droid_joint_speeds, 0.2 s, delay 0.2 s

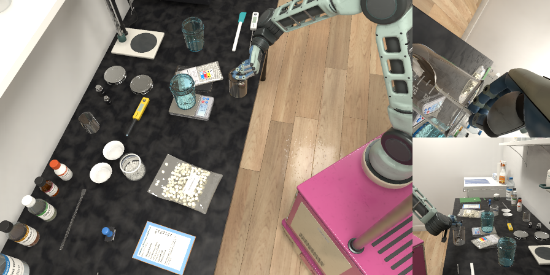R joints -7 27 10 108 66 78 143, 755 271 870, 24 91 -33, -97 21 -14, 0, tips 13 34 104, 21 43 105, 6 44 105, -9 36 47, -18 35 42. Camera 83 685 1815, 47 -18 -87, -50 -86 -9

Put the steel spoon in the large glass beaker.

[0.01, -0.01, 0.00, 0.01, 0.00, 0.01, 0.00, 0.94, 0.000, -0.015, -0.002, 0.011, 0.020, -0.002, -0.001, 0.019, -0.002, 0.000, 0.000, 0.000, 0.000, 0.000, 0.000]
